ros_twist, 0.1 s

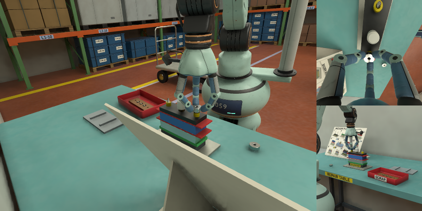R 474 34 138, 0 -1 -100, -82 57 0, 20, tips 0 -18 145, 16 7 145, -14 11 145. Base. Camera 898 211 357, -74 -52 -42, -55 83 -7

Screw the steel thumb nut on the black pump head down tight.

twist: {linear: {x: 0.000, y: 0.000, z: 0.000}, angular: {x: 0.00, y: -0.01, z: -2.10}}
gripper: {position: 0.016}
thumb: {thumb_x: 0.000, thumb_y: 0.000, thumb_z: 0.000}
index: {index_x: 0.000, index_y: 0.000, index_z: 0.000}
middle: {middle_x: -0.010, middle_y: -0.007, middle_z: 0.000}
cmd_vel: {linear: {x: 0.000, y: 0.000}, angular: {z: 0.00}}
